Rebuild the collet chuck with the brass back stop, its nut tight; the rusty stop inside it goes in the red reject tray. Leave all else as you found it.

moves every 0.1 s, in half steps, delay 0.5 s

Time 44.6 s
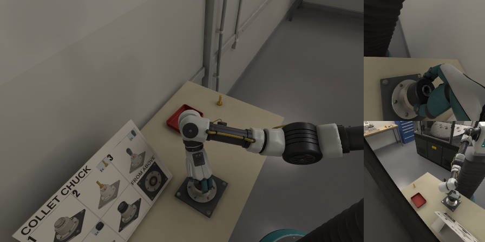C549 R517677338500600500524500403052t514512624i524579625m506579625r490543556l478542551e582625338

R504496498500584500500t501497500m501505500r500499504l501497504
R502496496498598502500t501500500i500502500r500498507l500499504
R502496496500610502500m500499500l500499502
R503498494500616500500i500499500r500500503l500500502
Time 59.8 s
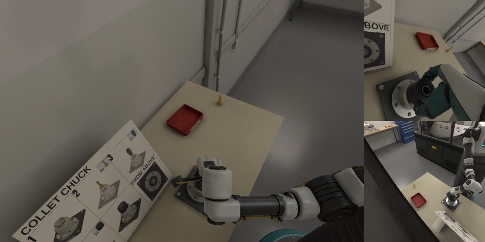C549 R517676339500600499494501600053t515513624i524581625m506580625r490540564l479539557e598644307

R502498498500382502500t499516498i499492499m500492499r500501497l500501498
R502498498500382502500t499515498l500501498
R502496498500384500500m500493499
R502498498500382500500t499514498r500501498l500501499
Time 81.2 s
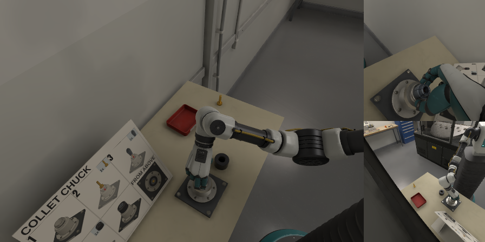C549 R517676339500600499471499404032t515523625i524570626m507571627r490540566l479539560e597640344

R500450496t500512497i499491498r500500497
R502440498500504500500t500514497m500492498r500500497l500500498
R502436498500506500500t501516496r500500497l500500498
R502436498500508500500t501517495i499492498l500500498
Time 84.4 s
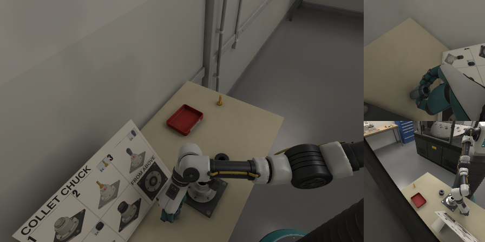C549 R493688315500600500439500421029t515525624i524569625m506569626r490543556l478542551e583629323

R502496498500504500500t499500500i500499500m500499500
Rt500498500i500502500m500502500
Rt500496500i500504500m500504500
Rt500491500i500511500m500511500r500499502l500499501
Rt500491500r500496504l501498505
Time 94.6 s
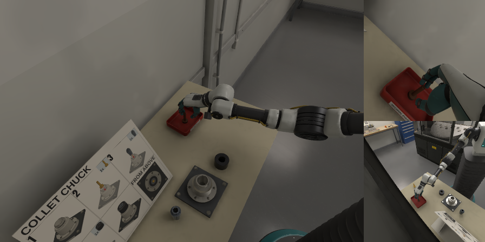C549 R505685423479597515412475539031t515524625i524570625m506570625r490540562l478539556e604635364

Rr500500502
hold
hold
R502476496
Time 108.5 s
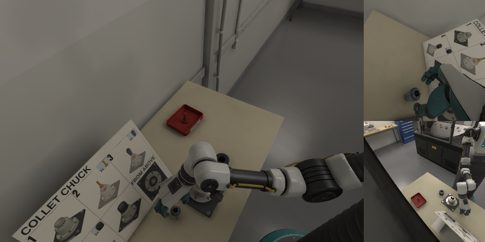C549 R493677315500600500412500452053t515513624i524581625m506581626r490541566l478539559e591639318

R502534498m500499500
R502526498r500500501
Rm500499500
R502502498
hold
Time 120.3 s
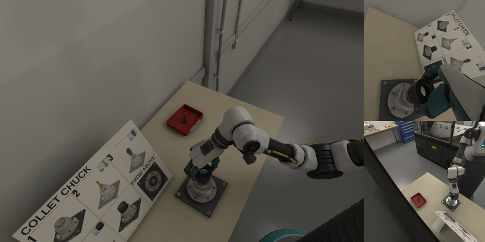C549 R517664339500600500407500464052t515513624i525580625m507580625r490542556l478542551e609651338

R502526498
R502526498
R502526498
R502524498
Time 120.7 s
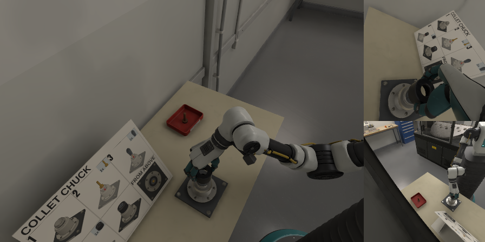C549 R517666339500600500407500464052t515513624i525580625m507580625r490542556l478542551e609652338

R502520498
R502512498
R502502496
hold
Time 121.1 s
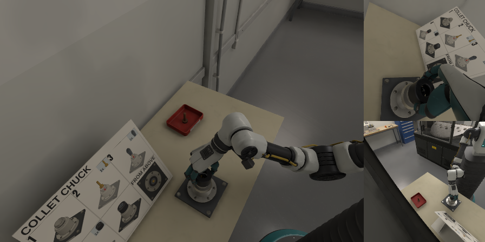C549 R517672339500600500407500464052t515513624i525580625m507580625r490542556l478542551e612653338

Rt503522496r499501500
hold
R502500498500506500500
R502502498500542498500
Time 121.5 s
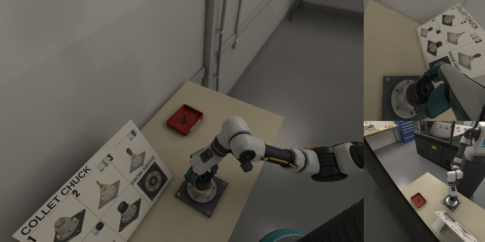C549 R517675339500600500407500464052t515513624i525580625m507580625r490542556l478542551e612654337

R502502496500580498500
R502500496500602500500
R502500496502610500500
R502502496502610500500
R502502498502608500500
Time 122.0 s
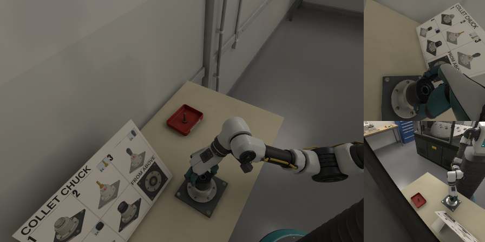C549 R517675339500600500403500474052t515513624i525580625m507580625r489543556l478542551e613654335

R502500498500610500500
R502500498500610498500
R500500498500610498500
R500500498502610498500
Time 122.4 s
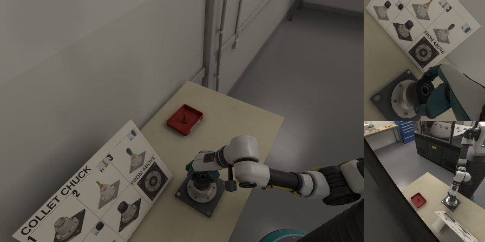C549 R517675339500600500411500545052t515513624i525580625m507580625r489543556l478542551e612656317

R500500498502610500500t504523497i498489499m500492499
R502502498502602500500t503517498i498492499m500494499
R502498498500564498500t501506500i499497500m500498500
R502498500500524498500t500499500i501501500m500501500
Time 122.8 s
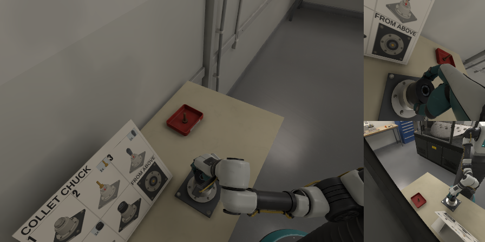C549 R517675339500600499466501594052t515513624i525580625m507580625r489543556l478542551e603648308

R502498500500500500500t500497500i501503500m500503500
R502496498500486500500t501495500i501505500m500505500
R502496496500450500500t501494500i500507500m500507500r500498503l500499501
R502496496500410500500t501496500i499505500m500504500r501497504l501498505
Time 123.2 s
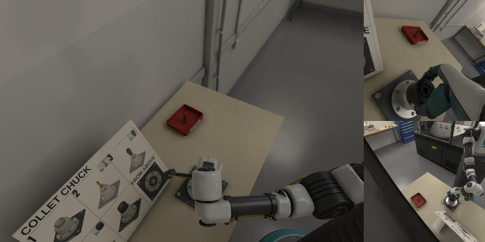C549 R517675339500600501529500596053t514512624i524580625m506580625r489543556l478542551e589636308

R504498498500390500500t501499500i499502500r500498507l500499504
R504496500500384500500r500499505l500499503
R504496500500382500500r500500504l500500502
R502496498500384502500
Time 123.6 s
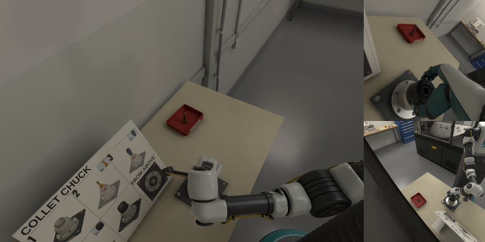C549 R516675339500600500516500599063t514507624i525585625m506585625r490543557l478541551e592639308

R500496498500384502500r500500502l501500502
R500496498500382502500r500500502
R502496498500382500500l500500502
R502496498500382500500
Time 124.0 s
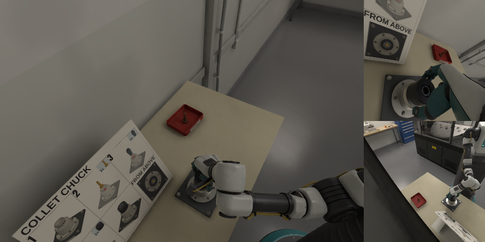C549 R517676339501600500440501580066t515506624i524587625m506587625r490540563l478540556e607652310

R502498498498382500500l500500501
R500496498498382500500
R500496498498382500500l501499501
R502496498498384498500
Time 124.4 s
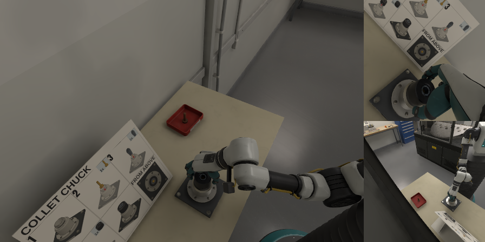C549 R517676339500600501401500512066t515506624i524587625m506587625r490540566l479540558e614656325

R502494500496386498500
R502494500496388498500t500505500i500495500m500495500
R502494498498400500500t500506500
R502494496498416500500i500495500m500495500
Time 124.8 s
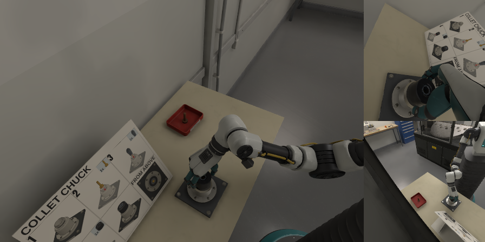C549 R517676339500600502424501435066t515506624i524587625m506587625r490540566l478539559e608650342

R502494498500424500500t500505500i500495500m500495500
R504492498500446498500t499500500i500499500m500499500
Rt500507500i499496500m500497500r500500499l500500499
Rt501516498i499493499m500493498r500500497l500500497
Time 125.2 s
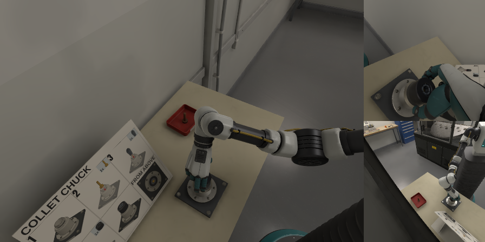C549 R517676339500600500490500400059t515509624i524584625m506584625r490540566l479539560e591635342

R504496498t501524496i499489499m500489498l501500497
Ri499489499r500500497
R504496498500508500500i499487499m500488498r500500497l501501497
R502496498502532502500t501520497i499488499
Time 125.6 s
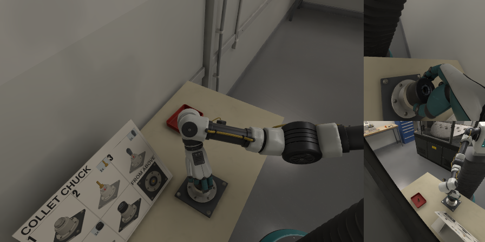C549 R517676339501600500528500404056t515511624i524582625m506582625r490540566l479539560e581623338

R502496498502558502500t502519497i499489499m500489498r500500497
R504496498500572500500t502517498i499490499m500490498r500500497l500500498
R504496498500588500500t502516498i499491499m499491498l500500498
R502496498500602500500t502515498i499492499r500501497l500500498
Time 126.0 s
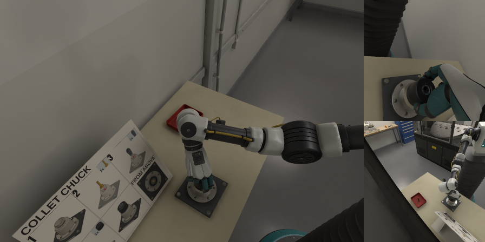C549 R517676339501600500526500403052t515514624i524581625m506581625r490540562l479539556e581623338

R502496498500614502500t502514498m500492498l500501498
R502496498500618502500
R502496498502620502500m500492499r499501499
R502496498502618500500t501515498l500501499
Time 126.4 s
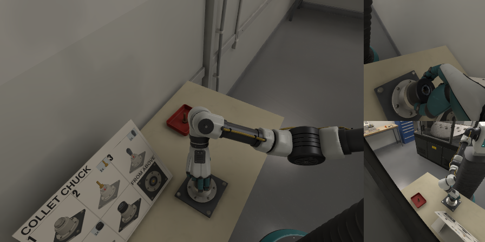C549 R517676339501600500479501402053t515513624i524581625m506581625r490540559l479540553e594638343

R502496498502616500500
R500496498502616500500r500502499
R502496498502616500500
R502496498502618500500
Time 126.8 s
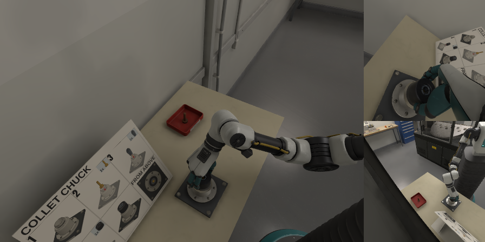C549 R517676339500600500415500448053t515513624i524581625m507581625r490541557l479541551e610652341

R502496498502620498500
R500496498502620498500
R500496498502618498500
R500496498502618500500
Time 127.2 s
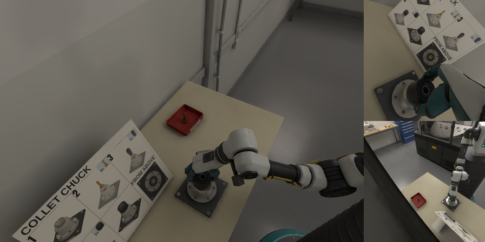C549 R517676339500600499403500526053t515513624i524581625m506581625r490543556l478542551e614656322

R502494498502618500500
R502494498500616500500t501514499i499493500m500494499
R502494500500584498500t501507500i500497500m500497500
R504496500t501500500i500501500m500501500
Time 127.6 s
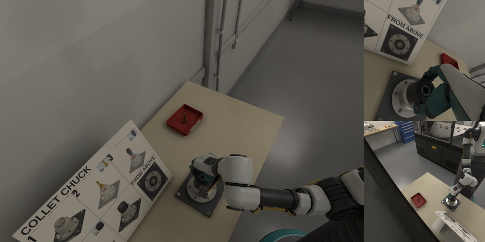C549 R517676339500600499454501589053t515513624i524581625m506580625r490543556l478542551e605650309

R504496498500480500500t501498500i500503500m500502500
R504496498498428500500t501496500i500505500m500505500
R504498497498398500500t500495500i500506500m500506500r500499502l500499502
R502498498500384500500r500499504l500499503
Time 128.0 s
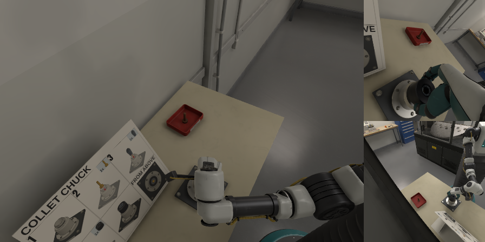C549 R517676339500600500527500596054t514512624i524580625m506580625r490543556l478542551e590637308

R502498498502380502500t500498500r500497505l501498506
R502496498502382502500r500499506l500500504
R500498498500384500500r500500504l500500502
R500496498500382500500r500501503l500500502
